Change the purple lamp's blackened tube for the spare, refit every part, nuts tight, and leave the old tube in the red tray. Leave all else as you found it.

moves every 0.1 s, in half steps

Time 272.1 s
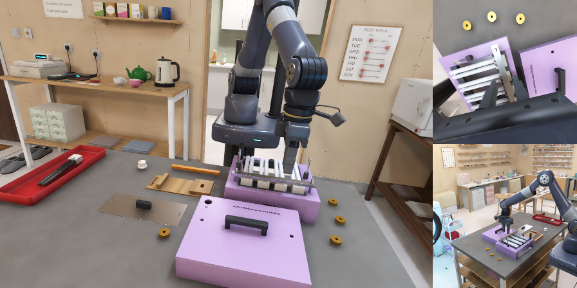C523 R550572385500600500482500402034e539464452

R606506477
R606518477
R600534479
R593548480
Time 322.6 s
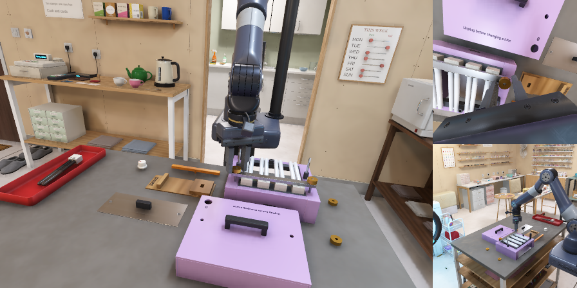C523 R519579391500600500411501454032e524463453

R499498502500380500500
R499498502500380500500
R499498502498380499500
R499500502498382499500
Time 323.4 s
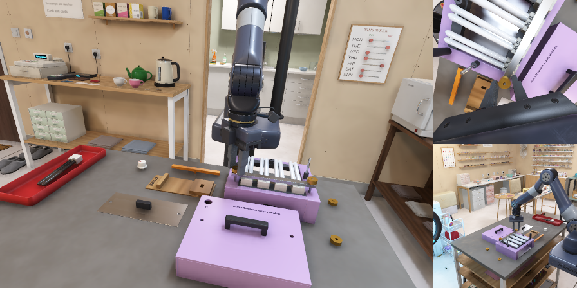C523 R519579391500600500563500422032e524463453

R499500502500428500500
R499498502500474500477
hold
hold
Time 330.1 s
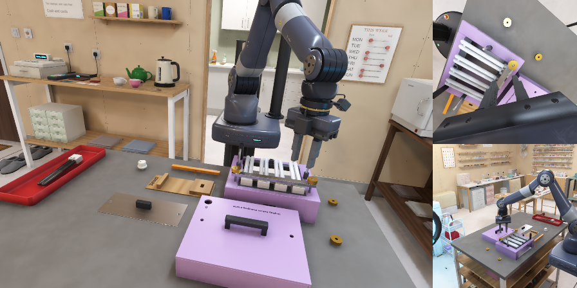C523 R560567384500600500569500428034e542463453

R536498496500406500500
R533496497500414500500
R526496497501434498500
R516496499501458498500
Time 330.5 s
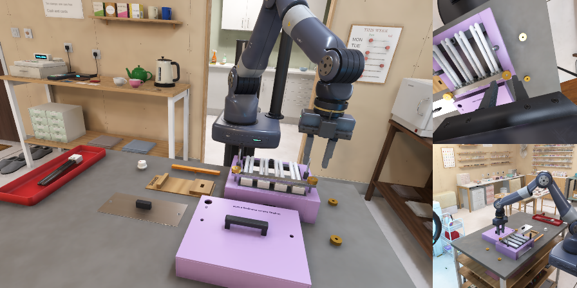C523 R566567383500600501597501477034e545465452

R506496501498478499500
hold
hold
hold
hold
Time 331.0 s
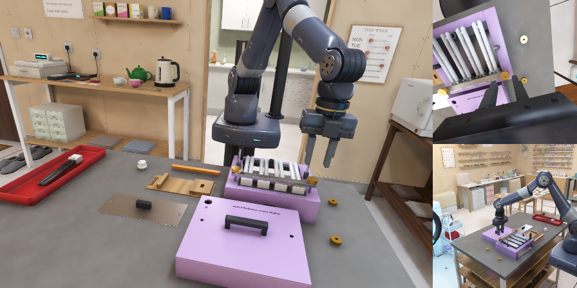C523 R567566383500600500598500483034e545465452

R497512501500502500500
R496528498501504498500
R496542498
R496548500
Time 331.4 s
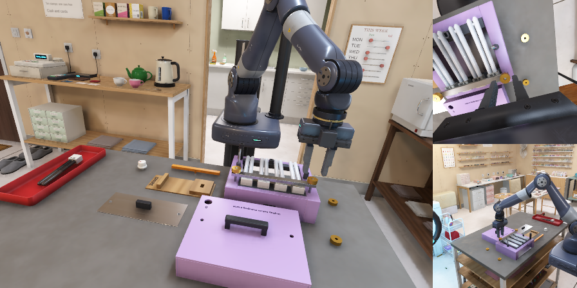C523 R567572383500600500598500481034e546467450

R497540501
R499528502
hold
R498502504
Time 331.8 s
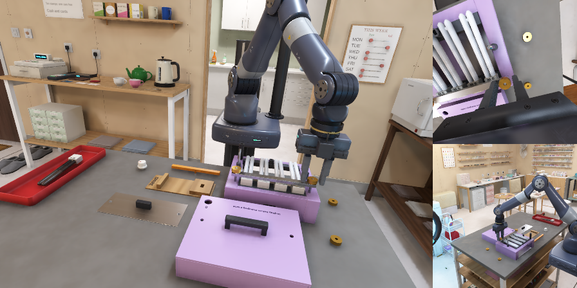C523 R567579383500600500598500481034e547469447

hold
R498498504500500500475
R499498502
hold
hold
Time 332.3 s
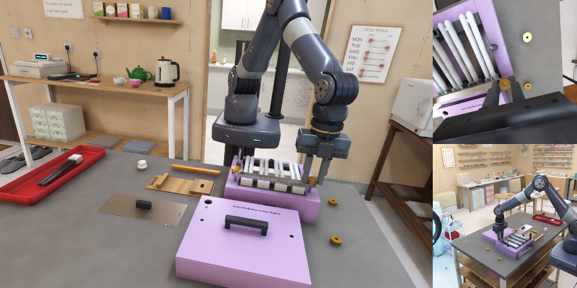C523 R567579383500600500598500481024e547469447

hold
hold
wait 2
R497500501499542502500
R497500501499582502500
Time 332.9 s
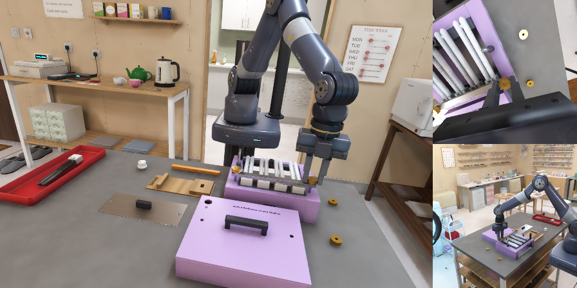C523 R567579383500600500595500469024e547469447

R497498501499598502500
R497498501499600502500
R496498503499600502500
R496498503500594500500
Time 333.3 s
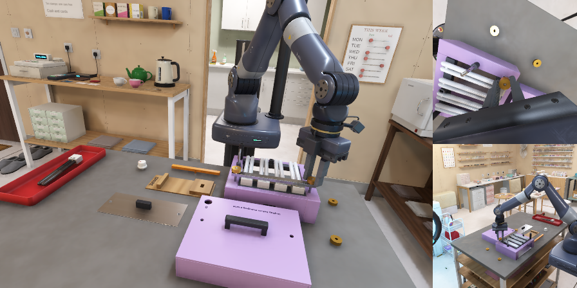C523 R567579383500600500543500410024e547469447

R496498503500572500500
R496498503500548500500
R496498503500538500500
R496498503499534502500
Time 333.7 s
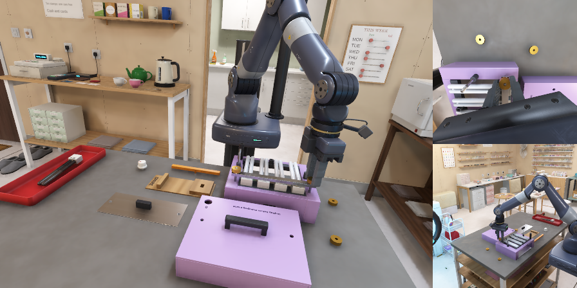C523 R567579383501600500508500400024e547469447

R496498503499534502500
R496498503500538500500
R496498503500560500500
R496498503499584502500
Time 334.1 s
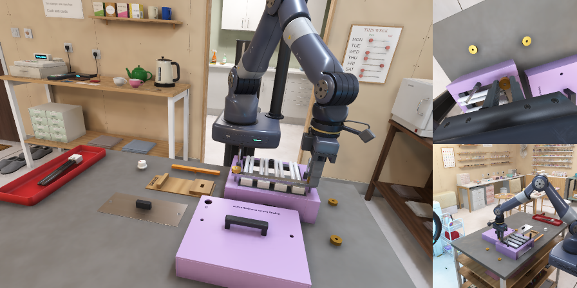C523 R567579382500600500478500402024e547469447

R496498503499598502500
R496498503499596502500
R496498503500572500500
R496498503500550500500
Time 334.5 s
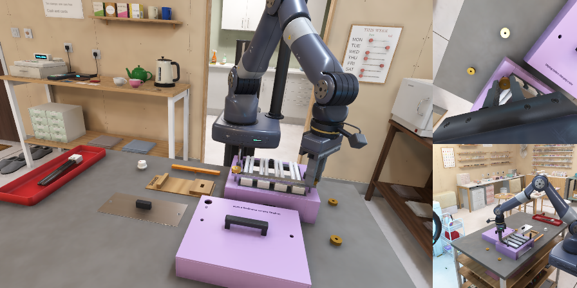C523 R567579382501600500425500434024e547469447

R496498504500538500500
R497498505502534501500
R497498505502534501500
R497498505500534500500
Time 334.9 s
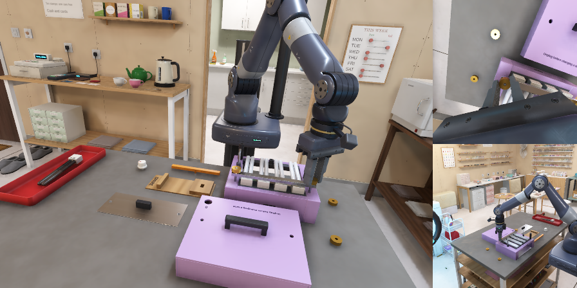C523 R567579382501600500410501456024e547469447

R497498505499534502500
R497498505502534501500
R497498505502534501500
R497498505502534501500
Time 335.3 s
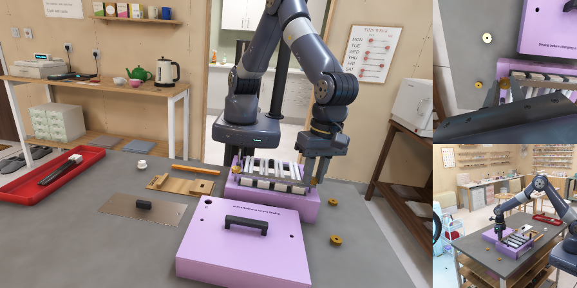C523 R567579382500600500402500482024e547469447

R498498504500534500500
R498498504500534500500
R498498504500532500500
R498498504500526500500
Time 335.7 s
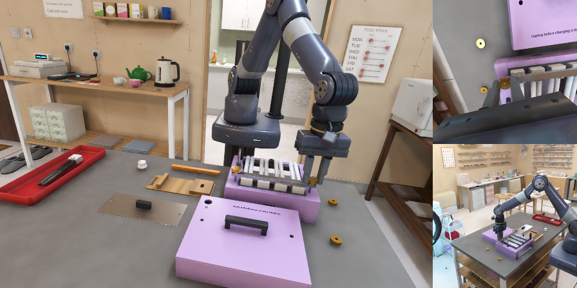C523 R567579382501600500400501505024e547469447

R498498504500524500500
R498498504500526500500
R498498504502526501500
R498498504502526501500
